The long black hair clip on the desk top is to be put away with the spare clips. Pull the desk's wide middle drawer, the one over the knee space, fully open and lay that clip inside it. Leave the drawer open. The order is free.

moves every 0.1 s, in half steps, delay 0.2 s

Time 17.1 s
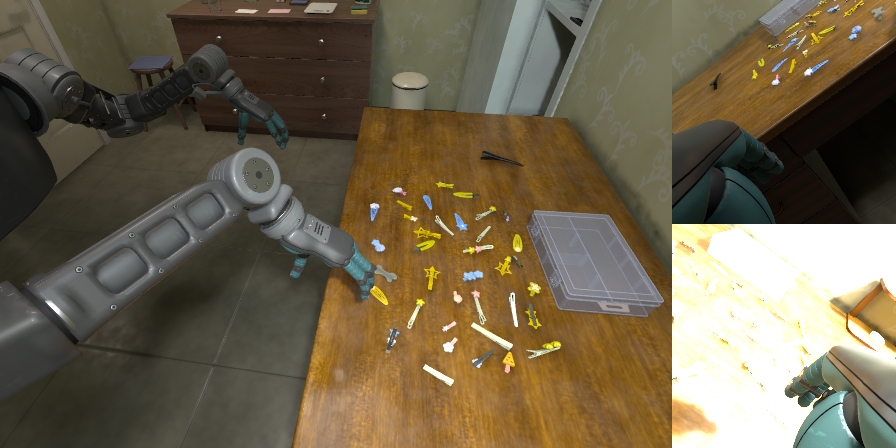C543 R497611342500600500599500487096t515488623i521606624m504606625r487607622e418560271 L446618461500600500401500513096t515512623i521394624m504394625r487393622e343611482

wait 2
R497504506505500502500
R493508517514500504500
R488514527521502505500e498512492
R482516537529502507500e496514489
R476516547540504510500e497516486
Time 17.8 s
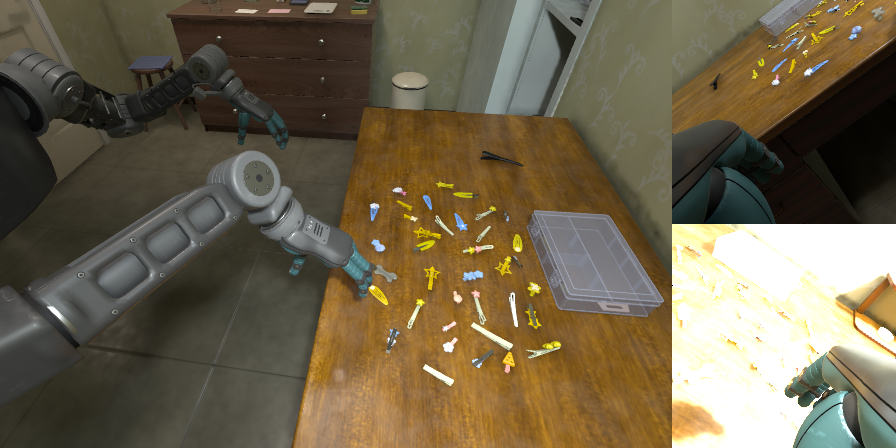C543 R496612344498600506599503487096t515488623i521606624m504606625r487607622e418561271 L446618461500600500401500513096t515512623i521394624m504394625r487393622e343611482

R470514557549506514500e493524483 Le500502500
R466506564555508518500e493528483
R462500568564510522500e492530481
R457492571572514527500e487542475
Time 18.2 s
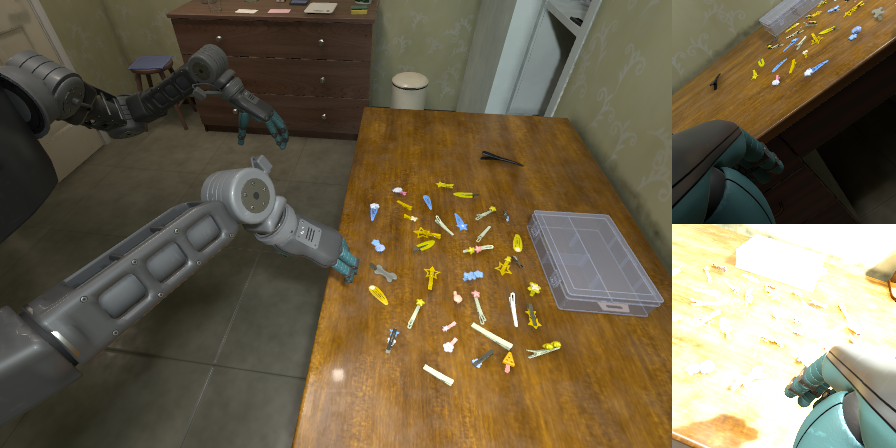C543 R490614356491593537598515486096t515488623i521606624m504606625r487607622e417565268 L446618461500600500401500513096t515512623i521394624m504394625r487393622e343612482

R458474569576518531500e483544473
R459460563582522537500e484540475
R464446551587524544500e479542470
R472430533590528549500e474548469
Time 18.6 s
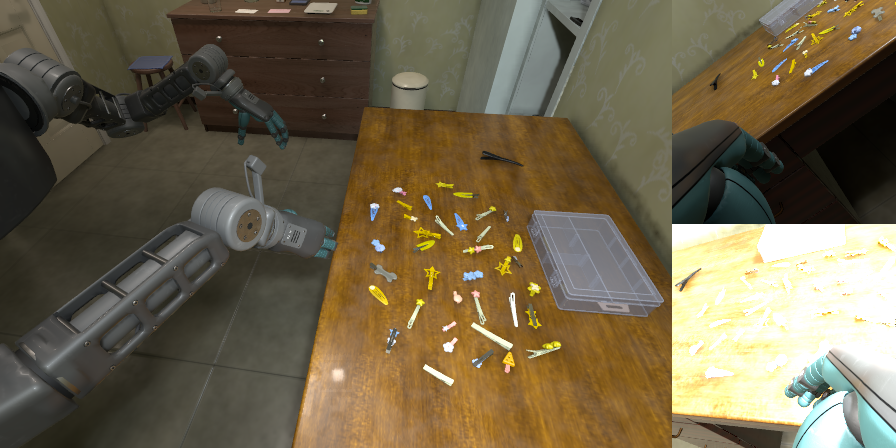C543 R481610373482557580590542490096t515488623i521606624m504606625r487607622e415572263 L446618461500600500401500513096t515512623i521394624m504394625r487393622e343611481

R483422514591530555500e472548470
R494418494594530560500e470548471
R508416468599532565500e465550469
R517408443602532565500e462544468
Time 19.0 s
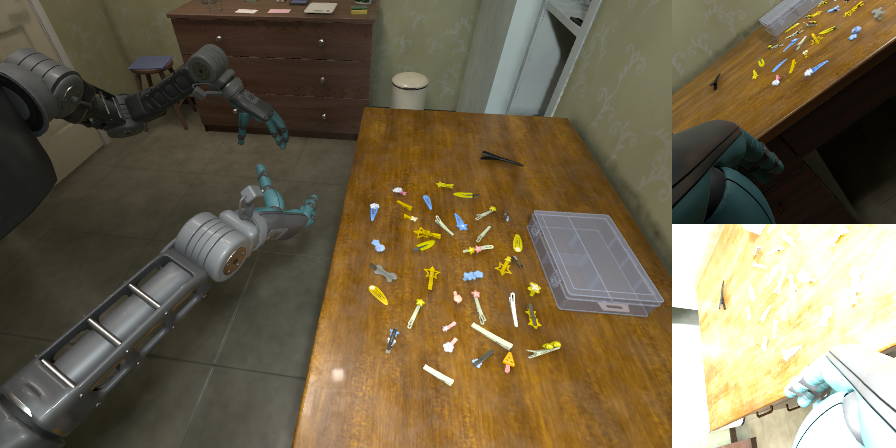C543 R476592380493489599568572513096t515488623i521606624m504606625r487607622e410582257 L446618461500600500401500513096t515512623i521394624m504394625r487393622e343611481

R523410417602532565500e460542467
R531422394603532567500e458540468
R533438380604530566500e457540471
R529452373603530564500e459538475
